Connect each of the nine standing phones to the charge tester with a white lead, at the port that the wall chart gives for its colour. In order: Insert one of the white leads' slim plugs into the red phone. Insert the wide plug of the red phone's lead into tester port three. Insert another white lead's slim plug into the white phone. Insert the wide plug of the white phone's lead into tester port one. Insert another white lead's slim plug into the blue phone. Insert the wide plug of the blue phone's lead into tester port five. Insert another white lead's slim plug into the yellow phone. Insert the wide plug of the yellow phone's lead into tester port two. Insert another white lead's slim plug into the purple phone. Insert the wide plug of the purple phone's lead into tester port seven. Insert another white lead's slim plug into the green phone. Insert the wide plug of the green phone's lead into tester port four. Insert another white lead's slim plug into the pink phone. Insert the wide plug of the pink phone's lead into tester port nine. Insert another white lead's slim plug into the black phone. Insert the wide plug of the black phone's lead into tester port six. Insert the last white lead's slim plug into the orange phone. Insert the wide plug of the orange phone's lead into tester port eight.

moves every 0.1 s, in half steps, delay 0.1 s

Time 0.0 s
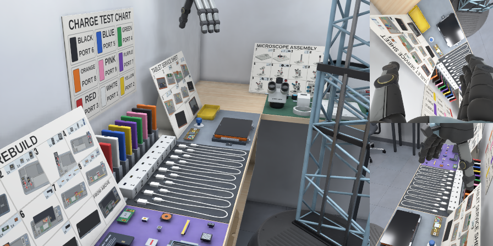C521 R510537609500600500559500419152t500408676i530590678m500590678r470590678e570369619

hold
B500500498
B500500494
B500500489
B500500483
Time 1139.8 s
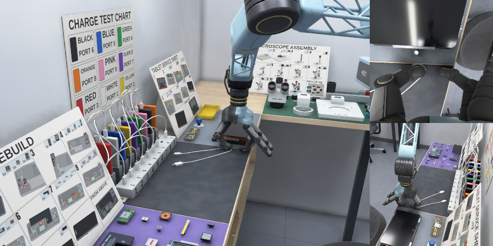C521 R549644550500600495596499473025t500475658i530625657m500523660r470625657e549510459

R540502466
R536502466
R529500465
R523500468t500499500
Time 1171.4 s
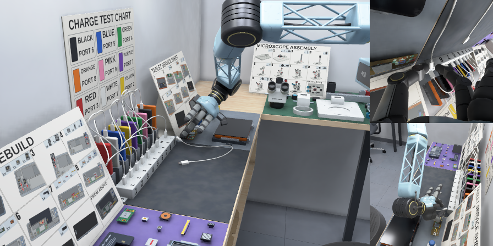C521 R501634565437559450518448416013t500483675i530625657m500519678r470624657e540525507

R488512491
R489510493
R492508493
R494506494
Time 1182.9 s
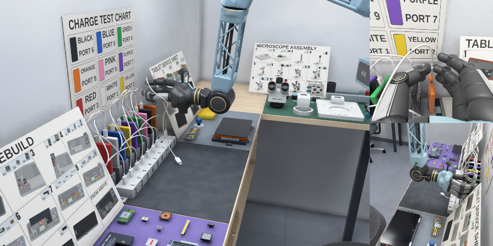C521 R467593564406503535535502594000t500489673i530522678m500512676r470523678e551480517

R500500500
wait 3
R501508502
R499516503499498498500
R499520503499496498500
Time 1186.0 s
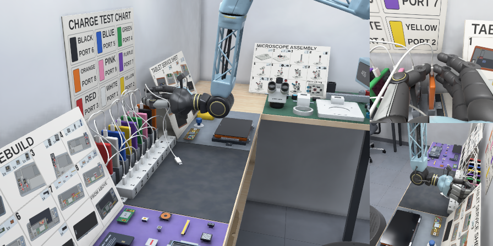C521 R466600564406506533533502594000t500489673i530522678m500512676r470523678e549484519

hold
R501504502
R503506501e496504493
hold
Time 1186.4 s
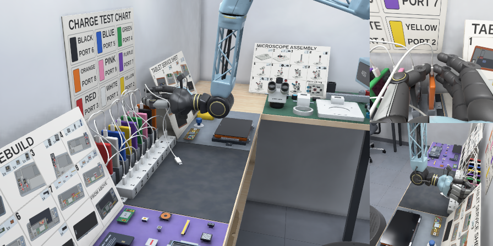C521 R466600565406506533533502594000t500489673i530522678m500512676r470523678e549484520

hold
hold
hold
hold
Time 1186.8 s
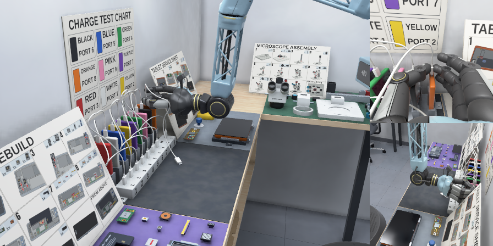C521 R466600565406506533533502594000t500489673i530522678m500512676r470523678e549485519

R502496499
R503486501
R501486502
hold
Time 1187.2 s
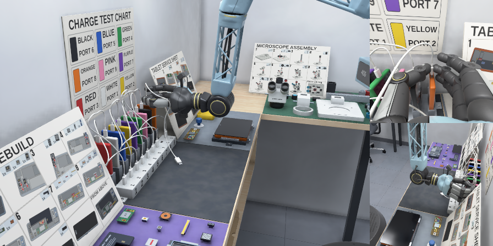C521 R466599564406506533533502594000t500489673i530522678m500512676r470523678e549483518

hold
hold
hold
R500502500501504502500
R499504498501508502500
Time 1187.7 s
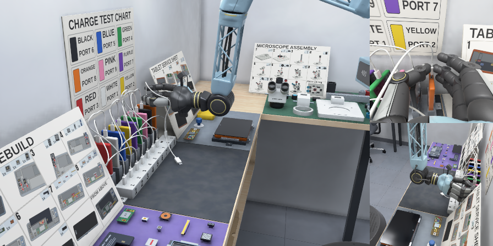C521 R466598565406506533533502594000t500489673i530522678m500512676r470523678e549482519

R499506498501508502500
R500506500
hold
hold
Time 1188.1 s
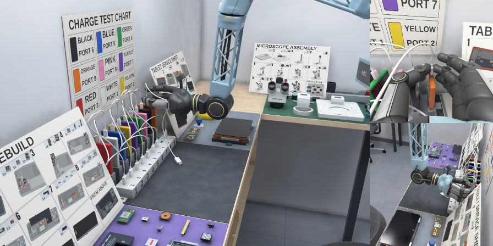C521 R466600565407505537537502593000t500489673i530522678m500512676r470523678e549484517

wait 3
R497502499
R496504500
R494504501
R497504502
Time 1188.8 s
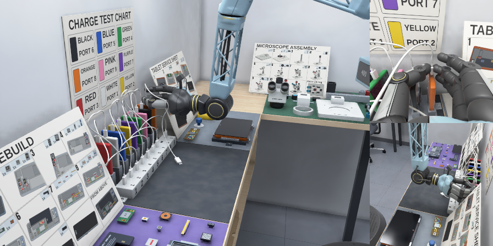C521 R466600565407505537537502593000t500489673i530522678m500512676r470523678e548485518

hold
hold
R498502501
hold
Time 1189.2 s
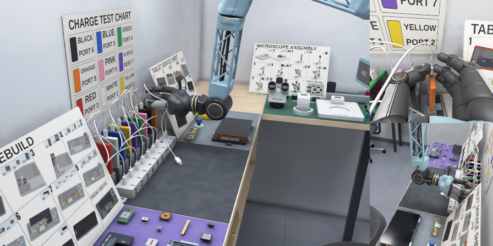C521 R465600565407505537537502593000t500489673i530522678m500512676r470523678e548485518

R500504500
hold
R500506500
R502508499
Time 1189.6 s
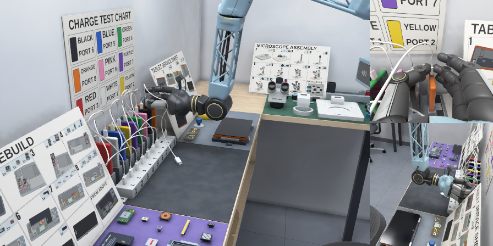C521 R465600565407504537537502593000t500489673i530522678m500512676r470523678e548485518

hold
hold
R500508500
hold
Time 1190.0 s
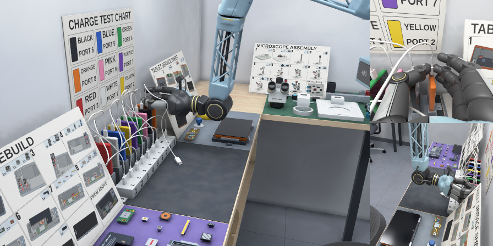C521 R465600565407504537537502593000t500489673i530522678m500512676r470523678e548486518

hold
hold
R500510500
R500512500
hold
hold
R500512500
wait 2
R500506500
R500502500
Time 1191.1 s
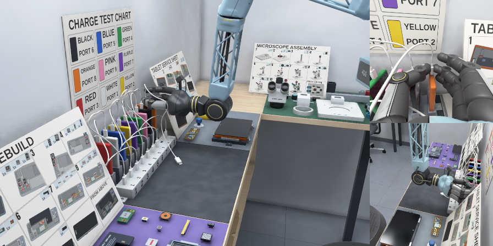C521 R465600565407504537537502593000t500489673i530522678m500512676r470523678e548486518

R500498500
R502498499
R503498501
hold
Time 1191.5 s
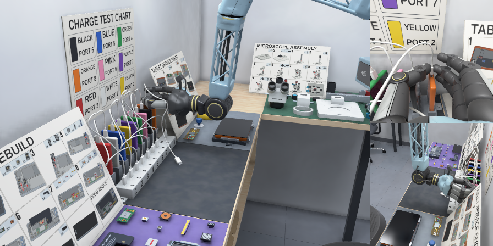C521 R465600565407505537537502593000t500489673i530522678m500512676r470523678e548485518

hold
R500500500
hold
hold
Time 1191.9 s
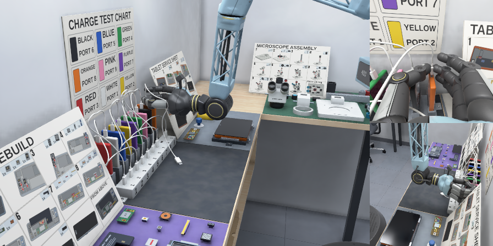C521 R466600565407505537537502593000t500489673i530522678m500512676r470523678e549485518

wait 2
R500502500
hold
R500504500
hold
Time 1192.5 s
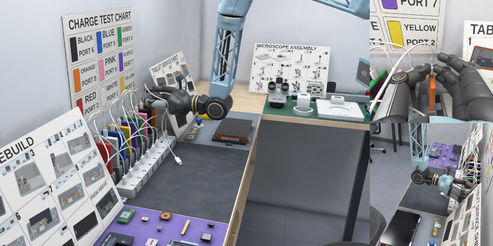C521 R466600565407505537537502593000t500489673i530522678m500512676r470523678e548485518

R500506500
R500506500
R502508499
hold
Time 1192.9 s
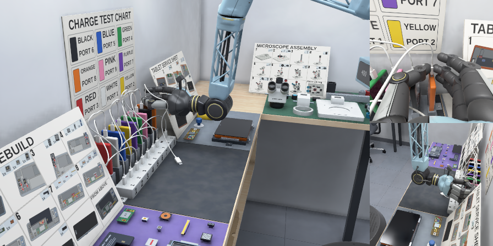C521 R465600565407504537537502593000t500489673i530522678m500512676r470523678e548485518

hold
hold
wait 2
R500510500
R500514500
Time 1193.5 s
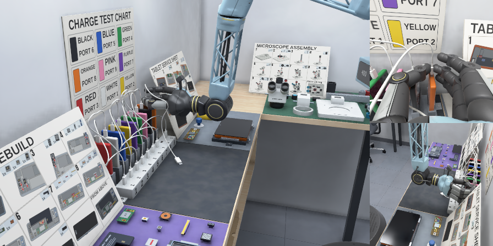C521 R466600565407504537537502593000t500489673i530522678m500512676r470523678e548486518

R500516500
R500520500
hold
R502512499
